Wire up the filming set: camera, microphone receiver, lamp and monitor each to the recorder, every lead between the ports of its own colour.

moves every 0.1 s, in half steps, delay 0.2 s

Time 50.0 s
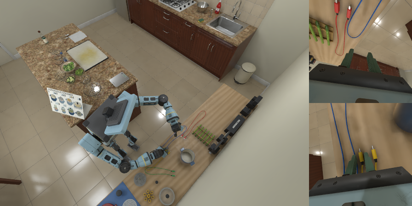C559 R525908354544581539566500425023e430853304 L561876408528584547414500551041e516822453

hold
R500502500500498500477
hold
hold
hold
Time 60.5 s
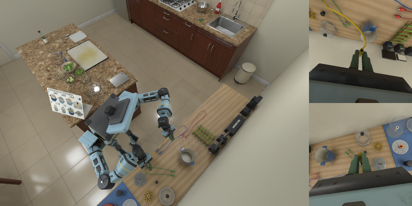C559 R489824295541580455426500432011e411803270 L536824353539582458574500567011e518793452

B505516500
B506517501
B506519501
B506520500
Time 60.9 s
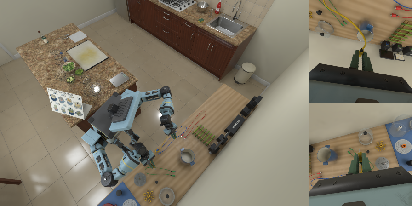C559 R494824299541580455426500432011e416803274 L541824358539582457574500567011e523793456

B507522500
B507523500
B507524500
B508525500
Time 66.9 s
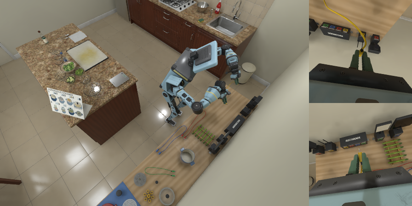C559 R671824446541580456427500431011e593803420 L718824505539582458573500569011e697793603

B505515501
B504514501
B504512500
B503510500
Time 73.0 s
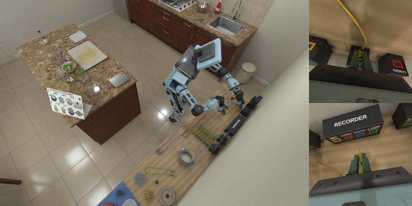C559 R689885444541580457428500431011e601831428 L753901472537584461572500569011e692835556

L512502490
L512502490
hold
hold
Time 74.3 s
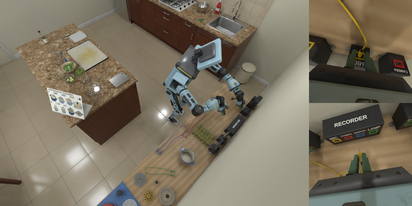C559 R689885444541581457428500431011e601831428 L754901471538584461572500570025e691835554

R504502502 L494466510
R522508510 L492446522
R546516518e542502528 L492436536500500500506
R570526529 L501436560e553448587
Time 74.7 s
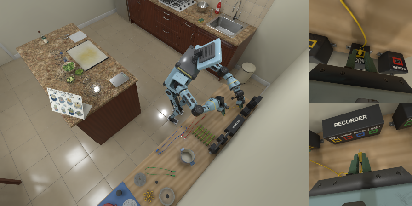C559 R689885444541581457428500431011e601831428 L753898472538584461572500570025e695832559

R584530533 L509442580498502500509e551450600
R580534529 L513450594
R574530521 L513446596500500500505
R560532505 L513448594500500500500
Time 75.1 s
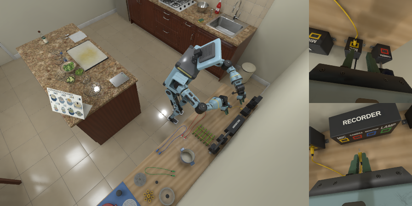C559 R703890449541581457428500431011e613833437 L753885484538583460572500569036e706822577

R548530492 L515450588500500500503
R534524486 L513462572
R524518486 L508472550
R512510490 L504486526
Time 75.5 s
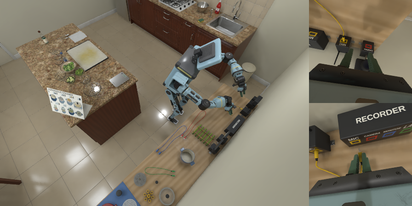C559 R716897451541581457428500431011e623836448 L756873504539583460572500569044e711815598

R504504496
hold
hold
hold
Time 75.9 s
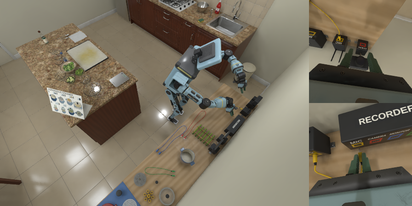C559 R719899450541581457428500431011e625837452 L757870511539583460572500569044e711813605

hold
R504502498
R508504496
R508506496
R508506496
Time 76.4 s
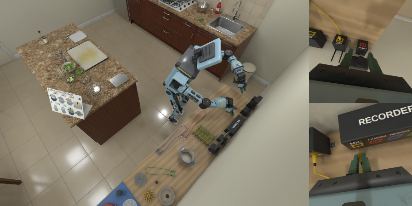C559 R720900449541581457428500431011e625837452 L757870511539583460572500569044e711813605

R508506496
R508504494
R508502492
R508500490
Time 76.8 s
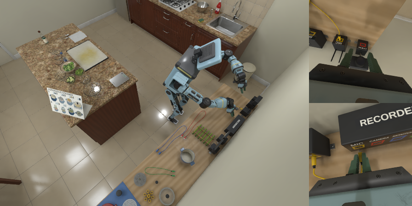C559 R722901448541581457428500431011e626838454 L757870511539583460572500569044e711813605

R508498492
R508500490
R510500488
R512500486
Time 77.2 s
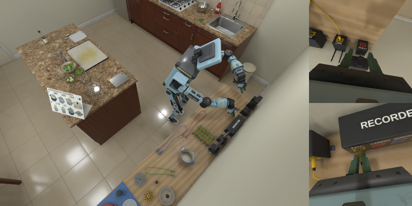C559 R723901447541581458428500431011e627838455 L757870511539583460572500569044e711813605

R512498484
R514498482
R516498480
R518498476
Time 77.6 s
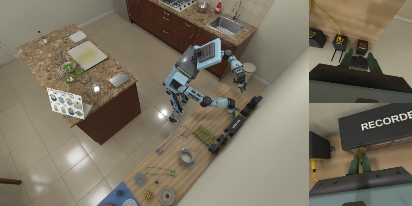C559 R724901446540582459428500431011e628838458 L756870511539583460572500569044e711813605

R520500474
R522500472
R522498472
R522498472
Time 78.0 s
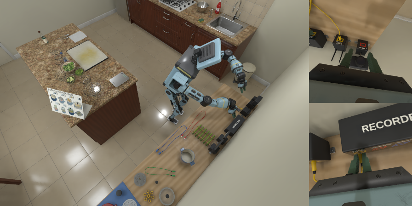C559 R725901445539582459428500431012e629837459 L756869511539583460572500569044e711813605

R504504498500500500500
hold
hold
hold
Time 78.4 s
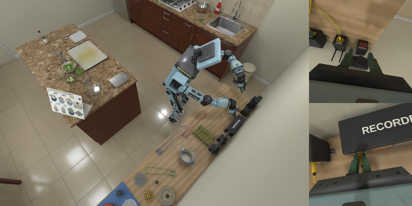C559 R726901444538583459427499431011e630837460 L757870511539583460572500569044e711813605

R504504496
hold
hold
R502504500
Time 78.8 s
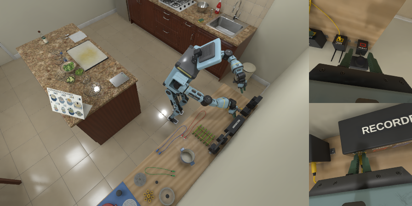C559 R726901444538583459427499431011e630837460 L757870511539583460572500569044e711813605

R500504500
hold
R500504502
hold
hold
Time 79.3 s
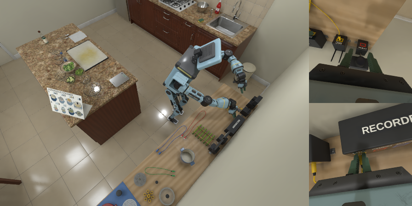C559 R726901444539582459428500431011e630837459 L757870511539583460572500569044e711813605

R500502500
R500500500500500500510
R500500500500500500509
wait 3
R496504504498498498500
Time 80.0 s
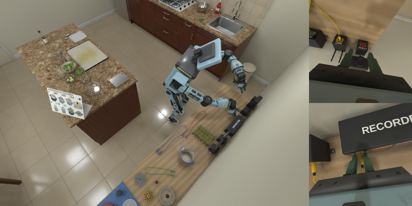C559 R726901444539582459428500431020e630837459 L757870511539583460572500569044e711813605

R490508508498498496500 L500500500
R490508506
hold
hold
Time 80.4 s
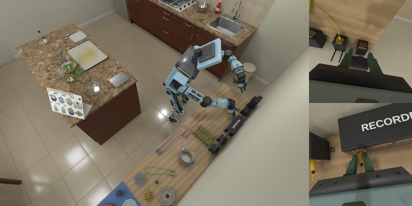C559 R724902445541581458428500430020e628838457 L757870511539583460572500569044e711813605

R500502502500500500480
hold
hold
hold
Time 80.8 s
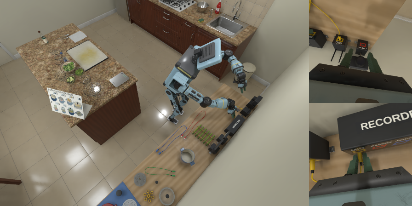C559 R724902446541581458428500430011e628838457 L757870511539583460572500569044e711813605

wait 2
R502500498
R504500496
R506500492
R510500488
R512500484
